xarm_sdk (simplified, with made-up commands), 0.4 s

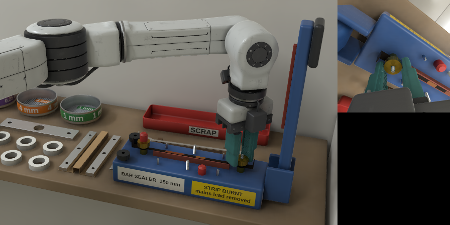R 742 -484 80, 0 0 -100, -56 83 0, 26. Camera -92 -416 618, 88 8 -48, 10 -99 3
arm.set_servo_cartesian([742.0, -483.5, 80.2, 179.9, -0.1, -146.1])
arm.set_gripper_position(232)

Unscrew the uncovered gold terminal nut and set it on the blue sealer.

arm.set_servo_cartesian([738.2, -480.7, 79.8, 179.9, -0.1, -103.5])
arm.set_gripper_position(170)
